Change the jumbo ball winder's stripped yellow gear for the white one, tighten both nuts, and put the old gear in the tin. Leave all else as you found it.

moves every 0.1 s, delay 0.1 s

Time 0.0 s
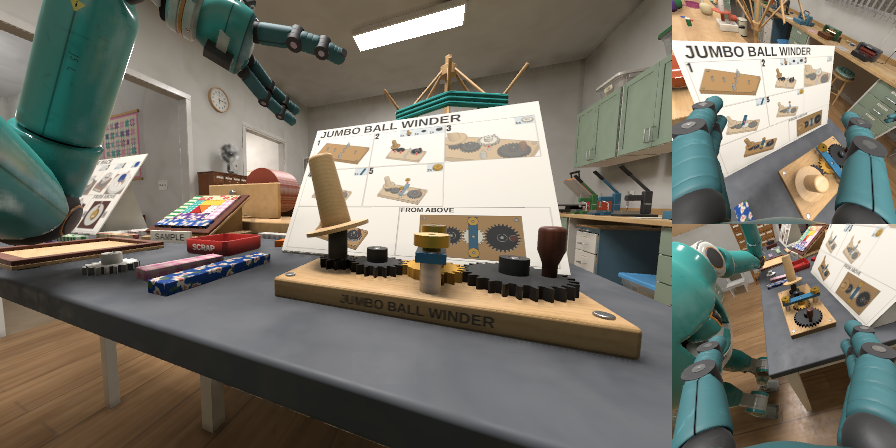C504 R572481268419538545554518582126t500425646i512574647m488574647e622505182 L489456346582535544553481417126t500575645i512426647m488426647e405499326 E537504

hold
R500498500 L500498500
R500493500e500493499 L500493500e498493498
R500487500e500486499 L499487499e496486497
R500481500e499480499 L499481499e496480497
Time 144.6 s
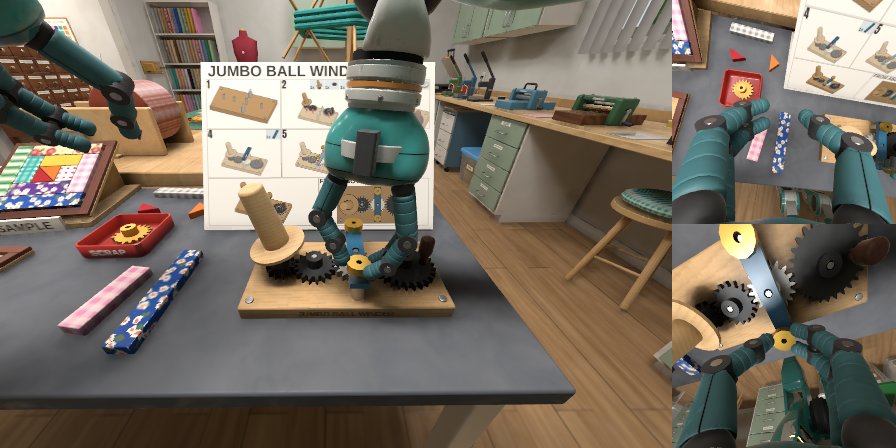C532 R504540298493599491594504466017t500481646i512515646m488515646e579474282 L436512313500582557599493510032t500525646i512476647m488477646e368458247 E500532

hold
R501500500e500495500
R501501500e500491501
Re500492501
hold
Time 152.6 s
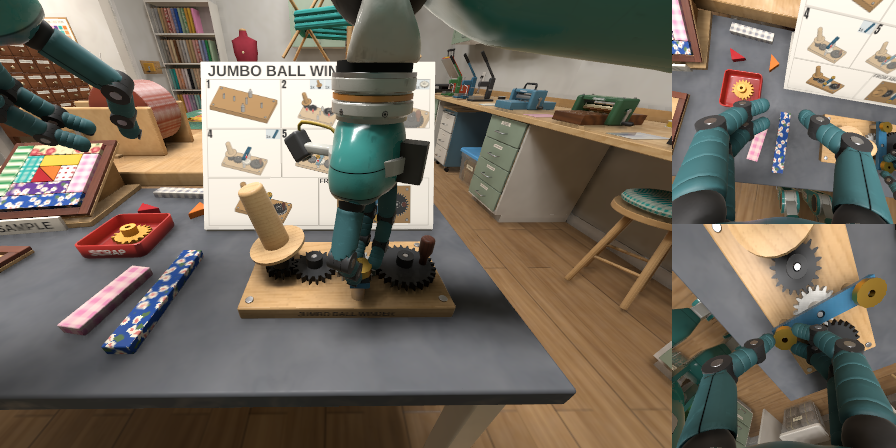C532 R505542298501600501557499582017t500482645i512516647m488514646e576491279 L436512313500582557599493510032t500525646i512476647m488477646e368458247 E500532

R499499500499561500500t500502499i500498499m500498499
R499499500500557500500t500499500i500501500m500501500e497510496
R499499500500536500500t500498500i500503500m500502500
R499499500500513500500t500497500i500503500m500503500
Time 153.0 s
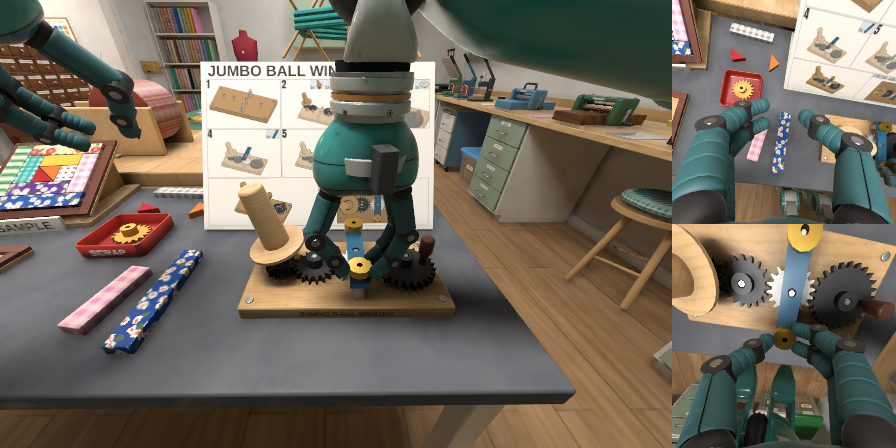C532 R505541298501600500599499514019t500480645i512518647m488516647e574496277 L436512313500582557599493510032t500525646i512476647m488477646e368458247 E500532

Rt500497500i500503500m500503500
Rt500499500
R500500500500495500500i500502500
R500500500500475500500m500503500 L500500500
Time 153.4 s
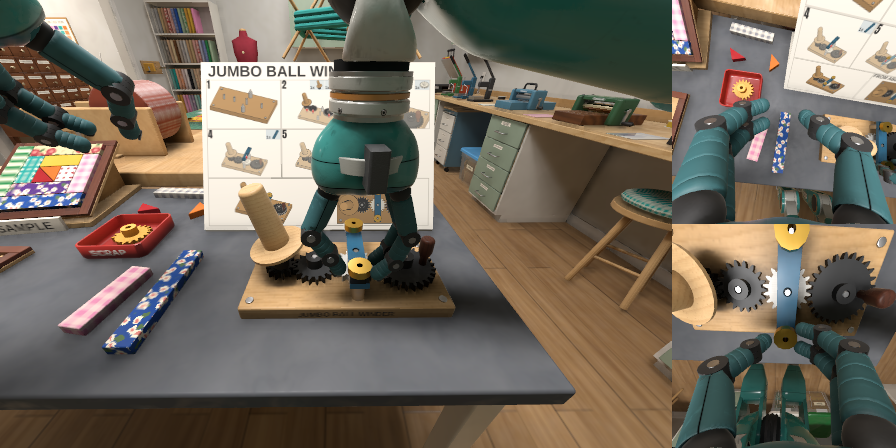C532 R504542298501600500600499510025t500478645i512521647m488519647e574496277 L436512313500582557599493510032t500525646i512476647m488477646e368458247 E500532

R501500500501453500500t500499500
R501500499501442501500
R501500499500440500500
R500500500500440500500
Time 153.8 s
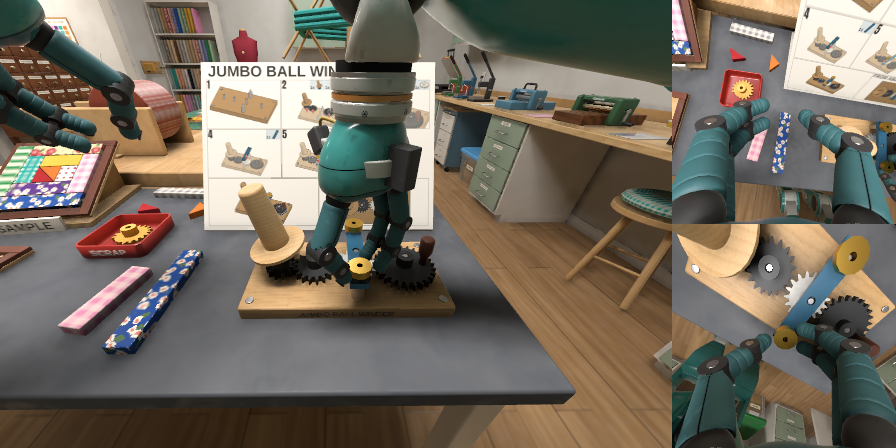C532 R505542297500600501571499570028t500477645i512522647m488521647e575493278 L436512313500582557599493510032t500525646i512476647m488477646e368458247 E500532

R501500500500440500500
R501500499500440500500
R501500500500440500500e503486504
R501500500500439500500
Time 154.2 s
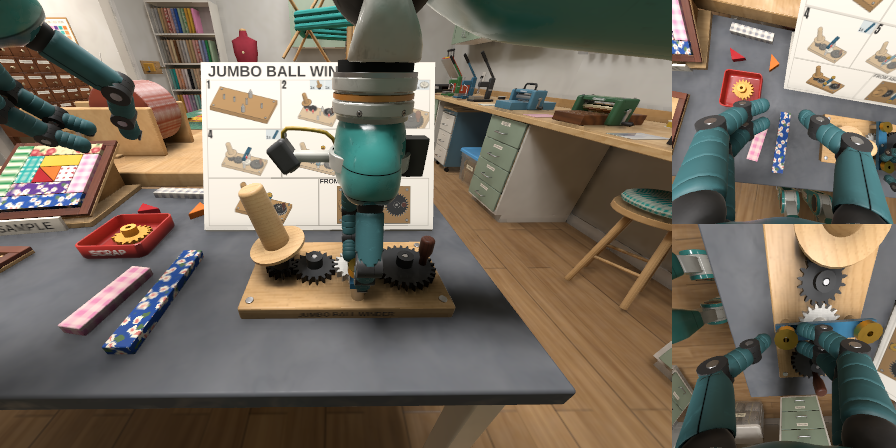C532 R505541297500600501490499600028t500477645i512522647m488522647e576489279 L436512313500582557599493510032t500525646i512476647m488477646e368458247 E500532

R500500501500440500500
R500500500500440500500
R501500501500440500500
R501500501500440500500
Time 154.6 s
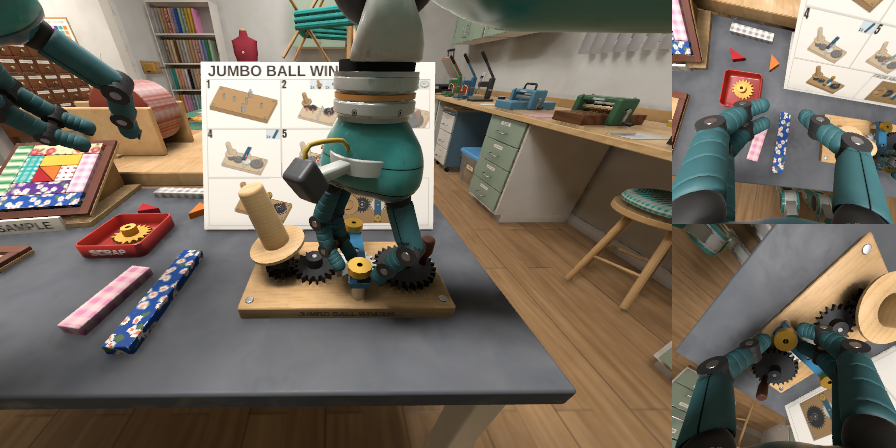C532 R505541298500600501417500555028t500477645i512522647m488522647e577484281 L436512313500582557599493510032t500525646i512476647m488477646e368458247 E500532

R500500501500440500500
R500500500500440500500
R500500500500440500500
R500500501500439500500
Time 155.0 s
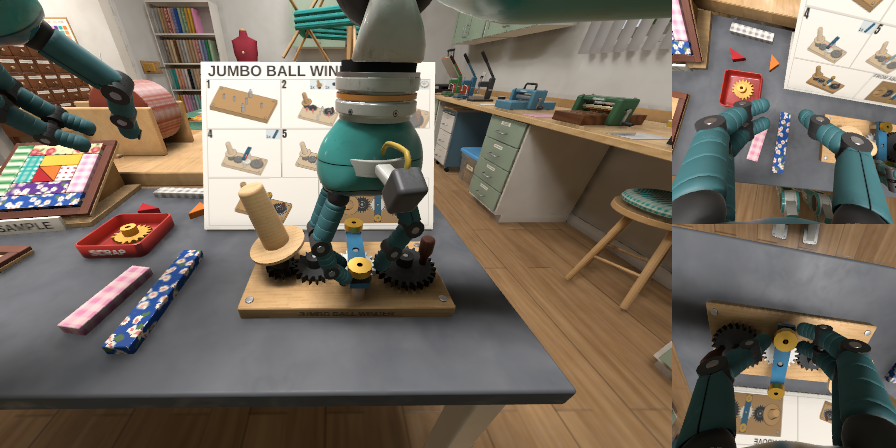C532 R505541298500600501405500470028t500477645i512522647m488522647e577481281 L436512313500582557599493510032t500525646i512476647m488477646e368458247 E500532

R500500501500439500500
R499500500500440500500
R499500500500440500500e498491502
R499500500500440500500
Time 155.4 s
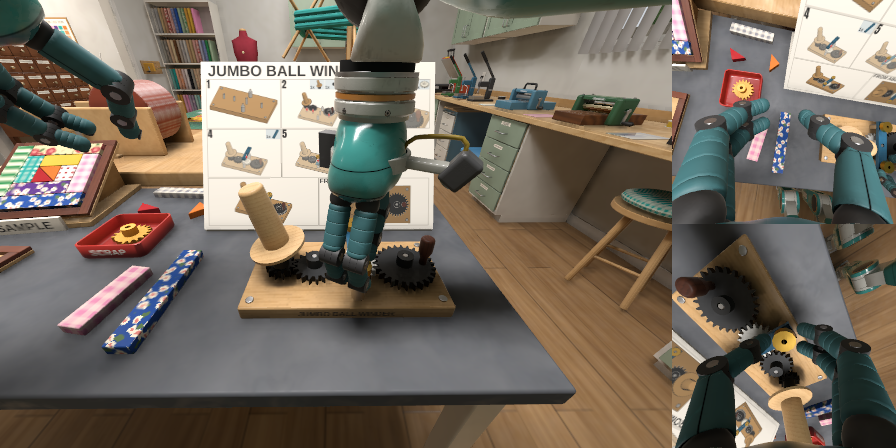C532 R505541298500600500463500407028t500477645i512522647m488522647e577478282 L436512313500582557599494510032t500525646i512476647m488477646e368458247 E500532

R500500501500440500500
R500500500500440500500
R499500500500440500500t500504500i500495500m500495500
R499500499500440500500t500505500i500494500m500494500
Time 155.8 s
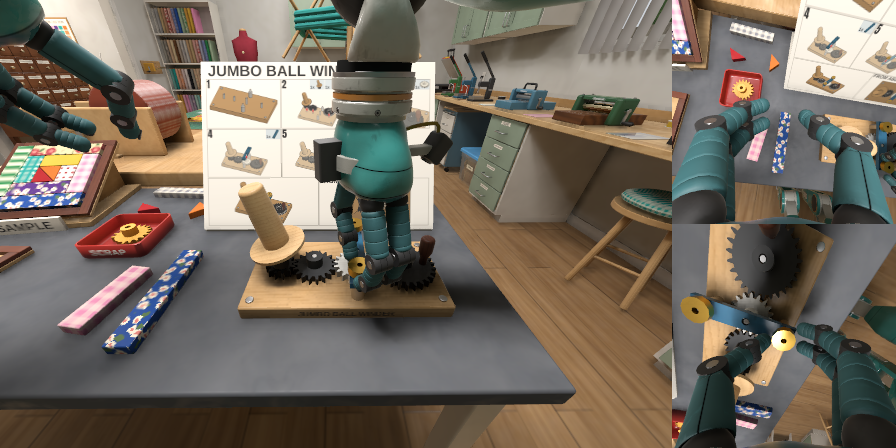C532 R505541298500600500549500413028t500477645i512522647m488522647e576475283 L436512313500582557599494510032t500525646i512476647m488477646e368458247 E500532

R500500499500444500500t500505500i500494500
R500500499500464500500t500499500i500494500m500494500
R500500500500486500500i500494500m500494500
Rt500503499i500498499m500499499
